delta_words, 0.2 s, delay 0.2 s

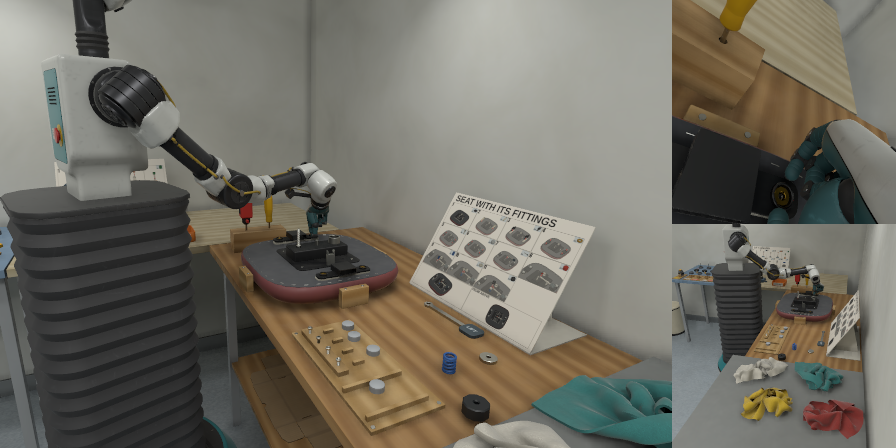R -73 422 1410, 0 100 0, -20 0 98, 16, tips 17 25 107, 17 67 108, 7 44 68, -10 40 61, -22 40 55. Base. Camera 473, 0 26 97, 100 -2 0

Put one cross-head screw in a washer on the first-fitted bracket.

R up 11 tipaway 0 close 3t500502499i500499500m499499505r500500503l501499505 B500500500
